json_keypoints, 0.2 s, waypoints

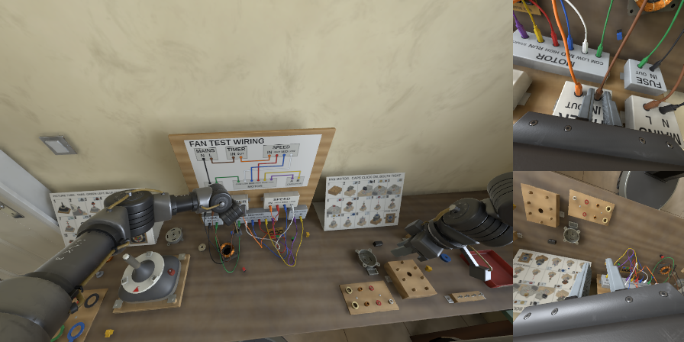R 326 -448 352, 17 10 -98, -48 88 1, 28. L 619 62 181, 59 2 -81, -2 100 0, 16. Base. Camera 135 -7 863, 74 -6 -67, -7 -100 0
{"right": {"points": [305.9, -460.1, 469.4, 337.7, -468.9, 351.6, 314.7, -427.2, 351.9]}, "left": {"points": [548.6, 59.8, 277.8, 618.8, 79.7, 180.7, 619.6, 43.6, 180.7]}, "base": [0.0, 0.0, 0.000]}

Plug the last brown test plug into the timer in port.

{"right": {"points": [304.5, -459.8, 469.7, 336.9, -468.4, 352.0, 314.2, -426.6, 352.3]}, "left": {"points": [547.2, 60.1, 278.4, 617.4, 85.2, 181.5, 618.6, 38.4, 181.6]}, "base": [-0.7, 0.0, 0.001]}
